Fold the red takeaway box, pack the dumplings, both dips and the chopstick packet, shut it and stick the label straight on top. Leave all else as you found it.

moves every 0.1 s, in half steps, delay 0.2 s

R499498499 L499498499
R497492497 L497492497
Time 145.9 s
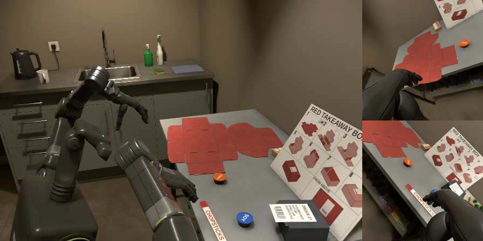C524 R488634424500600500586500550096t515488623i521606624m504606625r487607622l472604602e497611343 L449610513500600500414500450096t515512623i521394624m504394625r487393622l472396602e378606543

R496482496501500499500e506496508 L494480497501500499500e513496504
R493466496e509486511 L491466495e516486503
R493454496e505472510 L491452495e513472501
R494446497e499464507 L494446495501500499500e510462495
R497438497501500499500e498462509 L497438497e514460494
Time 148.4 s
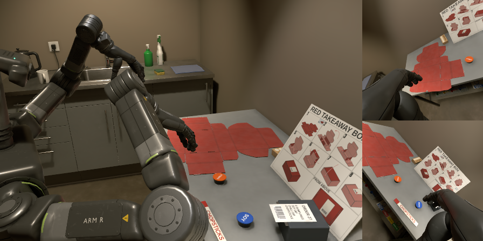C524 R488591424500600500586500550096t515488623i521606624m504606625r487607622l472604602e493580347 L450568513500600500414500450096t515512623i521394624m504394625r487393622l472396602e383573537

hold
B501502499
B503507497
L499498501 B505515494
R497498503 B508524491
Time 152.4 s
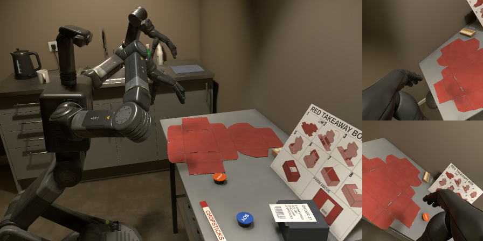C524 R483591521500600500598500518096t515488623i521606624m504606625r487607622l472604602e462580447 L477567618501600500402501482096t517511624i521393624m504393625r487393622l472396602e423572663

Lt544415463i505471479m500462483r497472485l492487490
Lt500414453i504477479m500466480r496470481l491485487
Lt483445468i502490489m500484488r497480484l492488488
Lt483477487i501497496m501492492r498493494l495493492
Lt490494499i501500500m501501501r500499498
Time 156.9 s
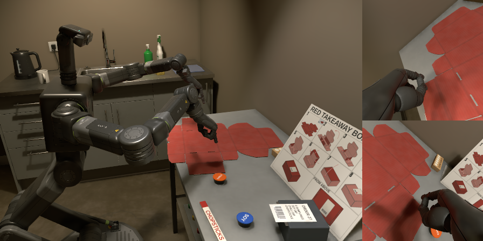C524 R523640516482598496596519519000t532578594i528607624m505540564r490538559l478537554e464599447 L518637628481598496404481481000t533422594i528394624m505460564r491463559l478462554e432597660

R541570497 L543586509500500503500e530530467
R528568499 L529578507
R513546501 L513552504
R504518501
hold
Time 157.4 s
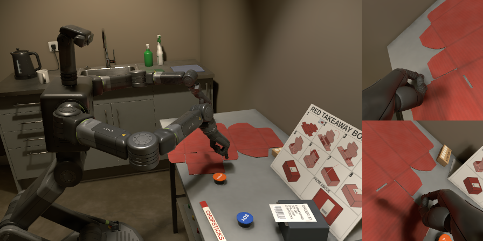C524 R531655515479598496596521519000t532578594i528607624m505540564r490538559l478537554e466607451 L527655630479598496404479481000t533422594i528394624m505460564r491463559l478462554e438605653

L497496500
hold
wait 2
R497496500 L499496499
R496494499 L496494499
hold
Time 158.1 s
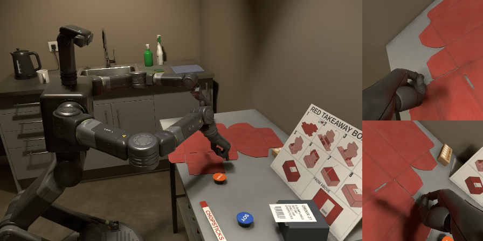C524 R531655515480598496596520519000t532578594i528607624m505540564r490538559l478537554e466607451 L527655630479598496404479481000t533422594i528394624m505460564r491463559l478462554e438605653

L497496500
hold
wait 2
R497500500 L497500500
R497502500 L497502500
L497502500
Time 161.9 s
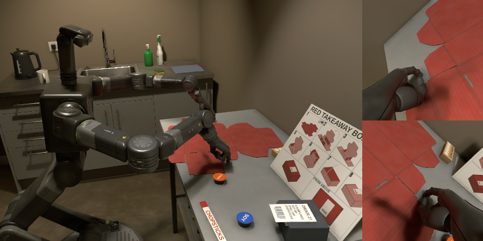C524 R531659515480598496596521519000t532578594i529611618m505540564r490538559l478537554e466609451 L527659630480598496404479481000t533422594i529387617m505460564r491463559l478462554e438607653

R492516490506502467500i500499502 L488516508506498467500i499502503
R490520491508500461500i500499503 L485520508508498461500i499503503
R487520491507500463500 L483520506507500463500
R481518491506500470500i500501501 L479518502506500470500i499503502
R477512493505500480500i499500501 L470512500503500481500i500502501
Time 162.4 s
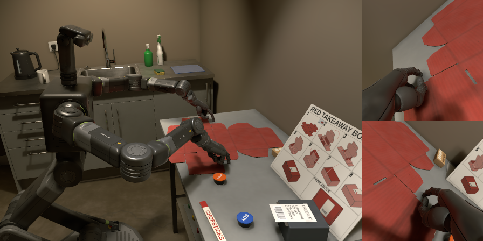C524 R530663513504600501598496519000t532578594i530613619m505540564r490538559l478537554e459613442 L525663631504600501402504480000t533422594i529388620m505460564r491463559l478462554e428612662

R471504493i499498501 L457506496502500491500
R469500496i499495502 L449502494i500503502
R467498497500500500500i499494503 L443500494i499504502e464494524
R469500499i500494503 L440500494i499505502
R469500499i500494503 L439500496
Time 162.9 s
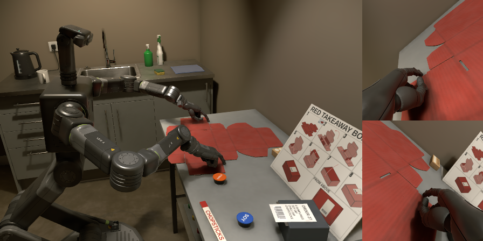C524 R523665512514599503597486519000t532578594i529612621m505540564r490538559l478537554e454615437 L515664630514599503403514481000t533422594i529387620m505460564r491463559l478462554e419614669

R469500499i500495502 L437500494499500501500i499506502
R470500497i500496501 L439500496
R470500497 L440500494
R469500499i500496501 L439500493i500505502
R467500497i500494502e492494490 L439500493
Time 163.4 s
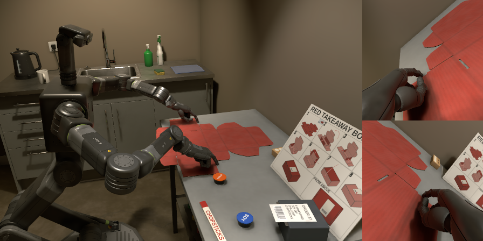C524 R517665512514599503597486519000t532578594i529611621m505540564r490538559l478537554e452615434 L501664629514599502403514480000t533422594i528389621m505460564r491463559l478462554e409614674

R467500497e492492490 L439500493i500506502
R473496497 L447498495
R484486499 L466488499
R492474503497498506500 L487476499493498505500
R489460509496492513500 L509462502481496509500
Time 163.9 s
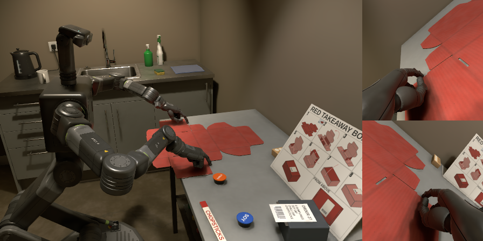C524 R511664511514599503597486519000t532578594i529608622m505540564r490538559l478537554e450614432 L489664628514599502403514480000t533422594i529392622m505460564r491463559l478462554e401613678

R482452514495486517500i500502499 L521456503469492513500i500497499e506474503
R475448515494484522500i500504499 L526454504464490513500i500496499
R470452518494484522500i500504499 L523458502464490513500i500496499
R467456521494484522500 L523462502461490513500
R464464527494486519500 L523466502462490512500
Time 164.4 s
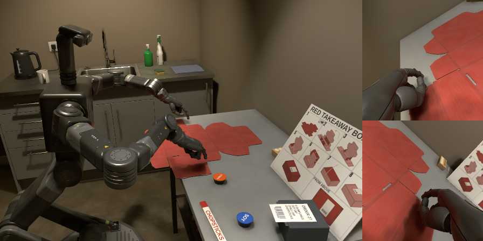C524 R506654514499600499596501529000t532578594i529609622m505540564r490538559l478537554e453608434 L492654628505598480404499473000t533422594i529391622m505460564r491463559l478462554e402608678

R460472532496494513500 L523468505464490513500
R454482539 L524470506464490513500
R448490545500504503500 L526472507462490515500
R443496551500506500500e530498538 L527474506464490513500
R442500555500508500500 L527476506464490513500
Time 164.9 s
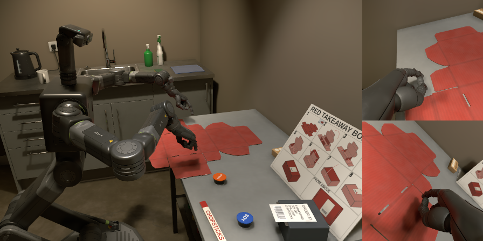C524 R496648523490599497594511533000t532578594i529610622m505540564r490538559l478537554e458606439 L499647628497587450408478468000t533422594i529390622m505460564r491463559l478462554e405608677

R442500555500508500500 L526478507464490513500
R439500555500506500500 L523480507464490513500
R438500557500506500500 L524482506461488513500
R439500555500506500500 L523484505464488513500
R442502552500506500500 L522484506464490513500
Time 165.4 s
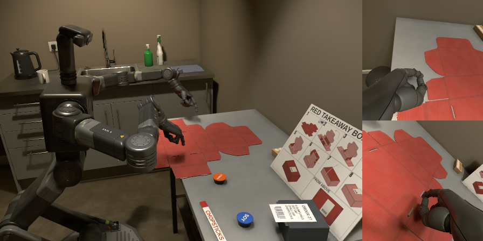C524 R480648538490599497596510527000t532578594i529610622m505540564r490538559l478537554e467607452 L506641629493563423415455471000t533422594i529390622m505460564r491463559l478462554e410610674

R446502548500506500500e529500575 L520486505464490513500
R450502543499506501500 L520488505462490515500e522510488
R458500537500506500500 L520490505464490513500e523510486
R461504534e517488556 L522488506464490513500
R465506530501500501500e512472546 L520492505464490513500
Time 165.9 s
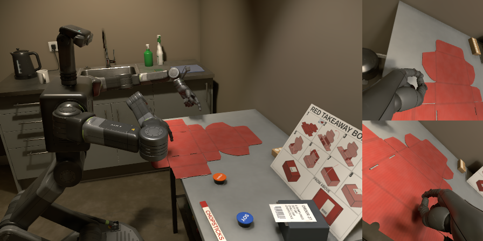C524 R469649549490599497597511522000t532578594i529610622m505540564r490538559l478537554e474608470 L511637630494538408423440480000t533422594i529390622m505460564r491463559l478462554e416612671

R466506529501496501500e510464542 L520494505464488513500
R467506527500492500500e508470542 L520496505464490513500
R466510526500492500500e508486539 L520496505464490513500
R469512523500492500500 L522498506464490513500
R473512521500492500500 L519500506464490513500
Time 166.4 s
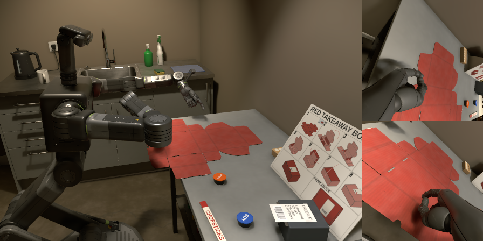C524 R461651557490599497596510526000t532578594i529610622m505540564r490538559l478537554e477602481 L516635631499508400432427495000t533422594i529390622m505460564r491463559l478462554e421617667

R475512518500492500500 L517500505462490515500
R477512517501492501500 L517498505462490515500
R478512515501492501500 L517500505464488513500
R478510515500492500500 L519500503464490513500
R478510515500494500500 L517500505464490513500
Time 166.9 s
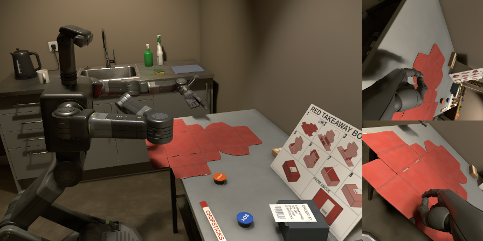C524 R455654562490599497594511532000t532578594i529610622m505540564r490538559l478537554e478604487 L522635633509477403441420514000t533422594i529390622m505460564r491463559l478462554e426622661

R482508514500494500500 L514500502468492511500
R489504506
L501496496493498502500
hold
L499496499
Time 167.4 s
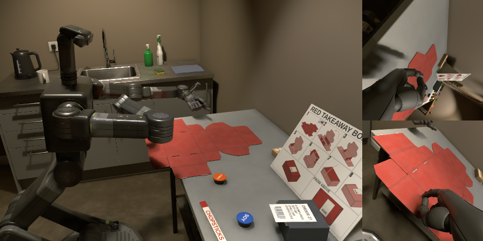C524 R452656565490599496593511536000t532578594i529610622m505540564r490538559l478537554e478606492 L525634635517458411446420527000t533422594i529390622m505460564r491463559l478462554e429625657

hold
hold
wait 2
L496496496
R498498496 L497496494
hold
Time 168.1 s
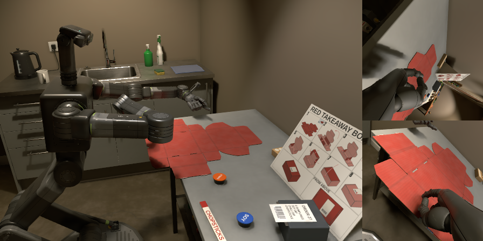C524 R452656565490599496593511536000t532578594i529610622m505540564r490538559l478537554e478606492 L525634635517458411446420527000t533422594i529390622m505460564r491463559l478462554e429625656

L498496496
R500500497
hold
hold
Lt500504505i499500500m500500502
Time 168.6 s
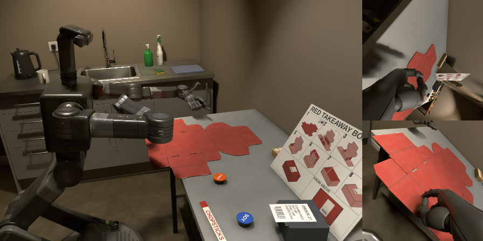C524 R452657564490599496593511536000t532578594i529610622m505540564r490538559l478537554e478606491 L525634634517458411446420527000t533422594i529390622m505460564r491463559l478462554e429625657

Lt497524522i497501501m500501518r500502508l500501502
Lt492552532i495503502m500481549r499495539l502504521
Lt486575524i494504502m499451556r498467560l499486547
Lt487558510m499440540r495431550l493448549
Lt489541498m499458514r496436523l493436527
Lt494520496m500479501r500462502l497452502
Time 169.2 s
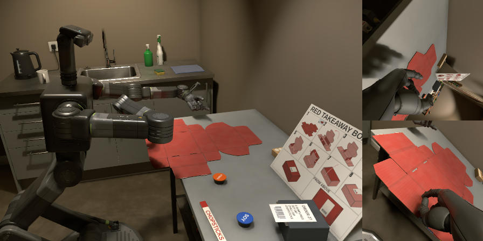C524 R452657564490599496593511536000t532578594i529610622m505540564r490538559l478537554e478606491 L525634634517458411446420527056t523483628i523393624m505431620r488448612l477461592e429625657

Lm500488499r501487498l499477493
Ll500490496
Ll499494497
R499500499 L498500496500498500500
R498514496 L499512489500496500500
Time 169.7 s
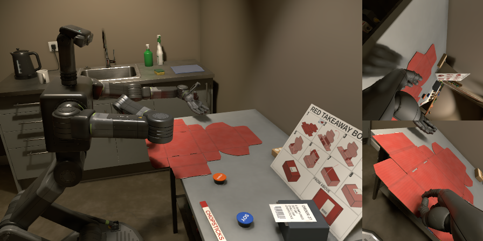C524 R452657564490599496593511536000t532578594i529610622m505540564r490538559l478537554e478606491 L525634634517458411446420527096t515512623i521394624m504394625r487393622l472396603e429625657

R498528496 L501522484500494500500
R498534496 L499518486
R498532496
R500530497
R501526499
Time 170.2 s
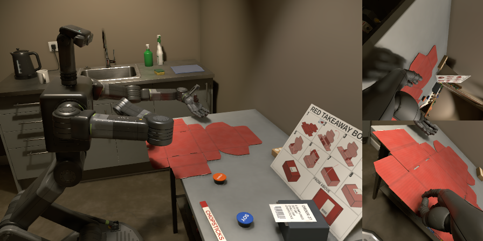C524 R452662564490599496593511536000t532578594i529611621m505540564r490538559l478537554e477609491 L526638632519458411445420526096t515512623i521394624m504394625r487393622l472395602e427628657

R501516499i500499500 L500496497
hold
Ri500499500
hold
hold
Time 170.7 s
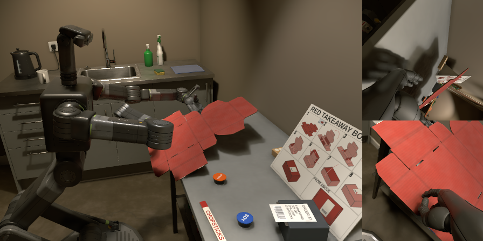C524 R452666564490599496593511536000t532578594i529610621m505540564r490538559l478537554e477612490 L526638632519458411445420526096t515512623i521394624m504394625r487393622l472395602e427628657

hold
hold
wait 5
Ri499499501
hold
hold
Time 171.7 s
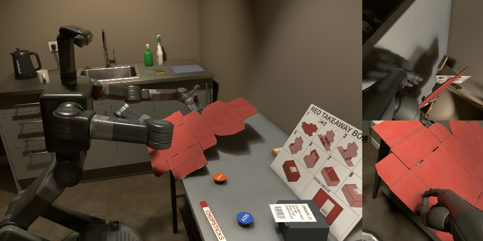C524 R452666564490599496593511536000t532578594i529610621m505540564r490538559l478537554e477612490 L526638632519458411445420526096t515512623i521394624m504394625r487393622l472395602e427628657

hold
hold
Ri499500500
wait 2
Ri500500499
hold
Ri500499500
hold
Ri499498501
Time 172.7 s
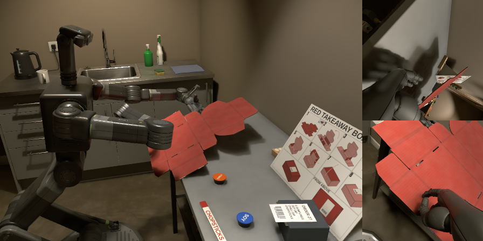C524 R452666564490599496593511536000t532578594i529610621m505540564r490538559l478537554e477612490 L526638632519458411445420526096t515512623i521394624m504394625r487393622l472395602e427628657

Ri499499500
Ri499499500
hold
hold
R497500497500502500500 L509502476501502501500
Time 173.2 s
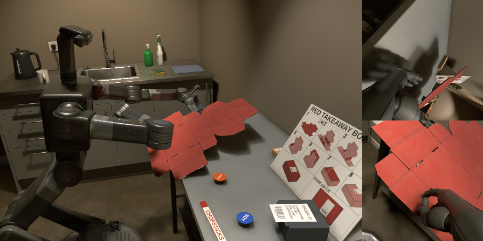C524 R452666564490599496593511536000t532578594i529609621m505540564r490538559l478537554e477612490 L526638632519458411445420526096t515512623i521394624m504394625r487393622l472395602e427628657

Ri500500501e501494501 L518506454501506501500
R499500499 L522506437500508500500
R500498497i500499501 L523504439
R497490497499502501500 L521502441
R496482499500502500500i499500500 L518500441
R499478501501504496500 L517498440
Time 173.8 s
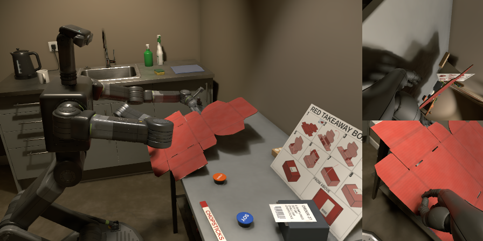C524 R452666564490599496593510535000t532578594i529609622m505540564r490538559l478537554e477611491 L530639621516458411446420528096t515512623i521394624m504394625r487393622l472395602e433629651

R506482500502506491500 L517500445
R523486502506510484500i500502499 L511498464
R538490502509508476500 L503496484
R558488496511494473500
R572484487512478475500e501464425
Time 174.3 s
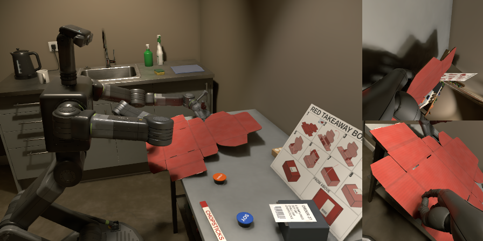C524 R455662565498600499595502530000t532578594i528609622m505540564r490538559l478537554e477609492 L534640610516458411446420528096t515512623i521394624m504394625r487393622l472395602e435631647

R582480478510468480500 Li500501501
R582482478510466480500
R579500485510470480500
R569518492510476480500 Li499502500
R545532498509486487500
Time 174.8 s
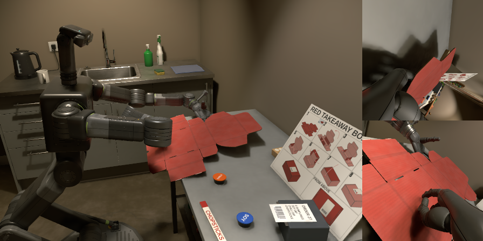C524 R474659562516598510586481548000t532578594i528610621m505540564r490538559l478537554e475603471 L534639609516458411446420527096t515512623i521394624m504394625r487393622l472395602e434631648

R520534499507494493500e492524485
R506534500 Li500501500
R503534500 Li501503501
R500528500500502500500 L499498499i501506502
Li501508502
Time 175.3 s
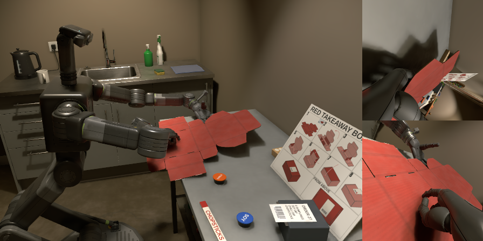C524 R483666562524595517579470554000t532578594i529612620m505540564r490538559l478537554e473608466 L534639610516459410446420527096t515512623i520394623m504393625r487393622l472395602e434631647

Ri500496502 Li500509503
Li500509503
R499510499i500494502 Li500510503
Ri500493503 Li500510502
hold
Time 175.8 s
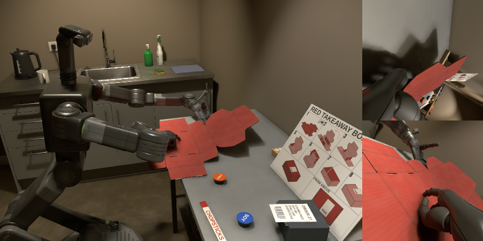C524 R483667562526595519578468553000t532578594i529615619m505540564r490538559l478537554e473610465 L534640610516459410446420527096t515512623i521399625m504394625r487393622l472395602e435631647

hold
Ri500492503 Li500504501
Ri500491504
Ri500490504 Li499504501
Ri499490504
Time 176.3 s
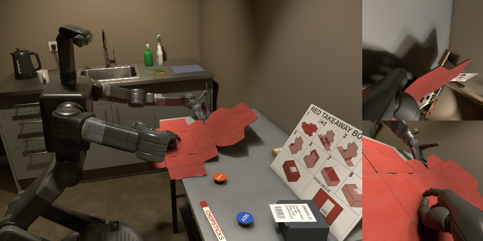C524 R483667562526595519578468553000t532578594i529614620m505540564r490538559l478537554e473610465 L534640610516458411446420527096t515512623i521403626m504394625r487393622l472395602e435631647

Ri499489504
Ri499489504 Li500504501
Ri499488504
Ri499488504 Li500503500
Ri499487504 Li500502500
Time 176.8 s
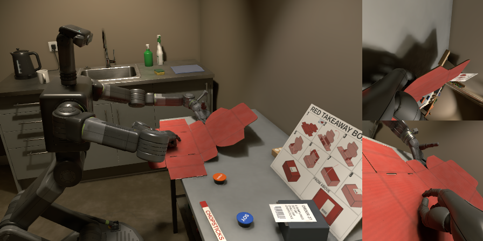C524 R483667562526595519578468553000t532578594i529612620m505540564r490538559l478537554e473610465 L534640610516459410446420527096t515512623i520402626m504394625r487393622l472395602e435631647

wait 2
Ri498487504
Li501504501
Ri498487504 Li501505501
hold
Ri498486504 Li500506501
hold
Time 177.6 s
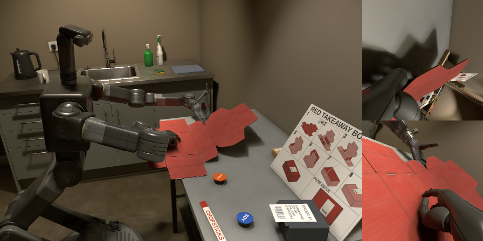C524 R483667562526595519578468553000t532578594i529611621m505540564r490538559l478537554e473610466 L534640610516458411447420527096t515512623i521401626m504394625r487393622l472395602e434631647

hold
Li500505501
Li501506502
Ri499486504
hold
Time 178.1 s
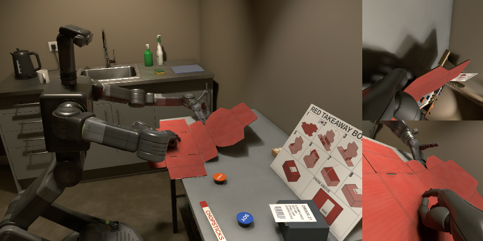C524 R484667562526595519578468553000t532578594i529611621m505540564r490538559l478537554e473610466 L534640610516458411446420527096t515512623i521403626m504394625r487393622l472395602e435631647

hold
Ri498485505 Li500504500
Li500502500
Li500501500
Li500504501
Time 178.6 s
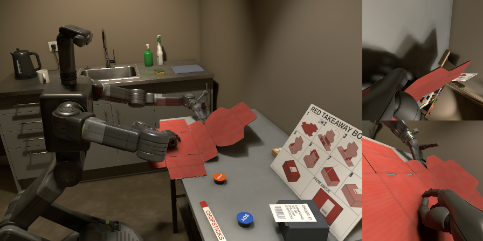C524 R484667562526595519578468553000t532578594i529610621m505540564r490538559l478537554e473610466 L534640610516458411447420527096t515512623i521403626m504394625r487393622l472395602e434631647

Li501504501
Ri499486504 Li501504501
Li501503501
hold
Ri498486504 Li500502500
Li500501500
hold
L498498496i500501500
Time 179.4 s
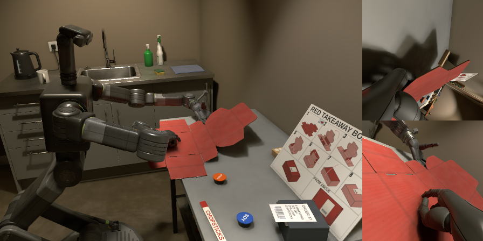C524 R484667562526595519578468553000t532578594i529610622m505540564r490538559l478537554e473610466 L534640610516458411446420527096t515512623i521402626m504394625r487393622l472395602e434631647

Ri498486503 L502500483500502500500i500503501
L506500470501504499500
L497480473502512489500i500504501
L484458491505518480500
Ri499487503 L473456500506520473500i500503500
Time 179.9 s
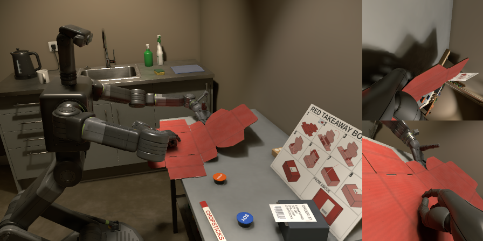C524 R484667562526595519578468553000t532578594i528609621m505540564r490538559l478537554e473610466 L535640606514459410446420528096t515512623i521400626m504394625r487393622l472395602e437630645

Ri499488504 L466472499507518466500
L462488498510518463500i500505501
L460492496510518463500i500507502
L459494495511518464500i499508502
Ri499489503 L459494495511518464500i499509502
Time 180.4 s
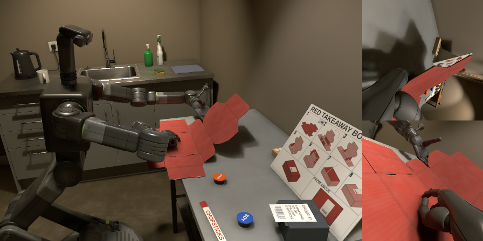C524 R483667562526595519578468553000t532578594i529609622m505540564r490538559l478537554e473610466 L527633606490464407432434533096t515512623i522399625m504394625r487393622l472395602e437629645

L459496498513520465500i499507502
L462498500513520465500
L463500499510520466500i499504501
Ri499490503 L463500499510520466500i498503500
L463502496514520467500i498501500
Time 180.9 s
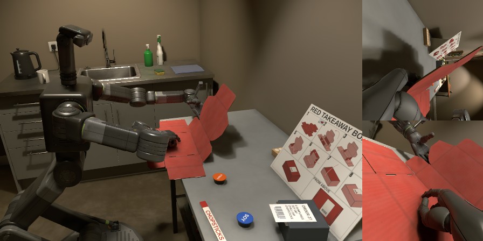C524 R483667562526595519578468553000t532578594i529608622m505540564r490538559l478537554e473610465 L516634606465481408420456540096t515512623i522403627m504394625r487393622l472395602e436629647

L463502499517520467500i498500500e496488513
Ri499491503 L463502496518520468500i499501500
L464504497520518469500
L466506496521518471500i499503500
Ri499491503 L466508496523516469500
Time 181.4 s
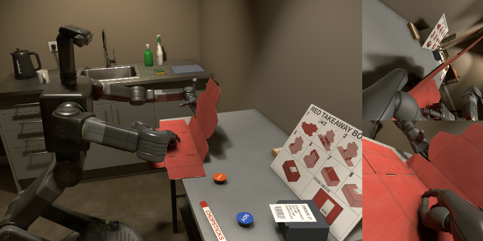C524 R483667562526595519578468553000t532578594i529609622m505540564r490538559l478537554e473610465 L508635606449503414417471548096t515512623i521398625m504394625r487393622l472395602e435627650

L466510496523514469500i499505501
L466510496525514469500i499508502
L469512496525514469500i500509503
Ri499491503 L471514496526514472500i500509503
L471516496526512472500i500506501
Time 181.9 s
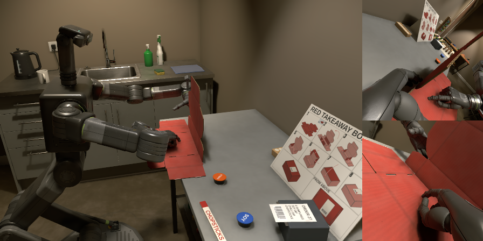C524 R483667562526595519578468553000t532578594i529609622m505540564r490538559l478537554e473610465 L500639606444533424417484554096t515512623i520400625m504394625r487393622l472395602e430627655

L473516497526512472500i499504500
L474516496525512469500i499500499e474492525
L476518497527510470500i499496499
Ri498492503 L476516494527510470500i500493498
L476518494527510470500i500492497
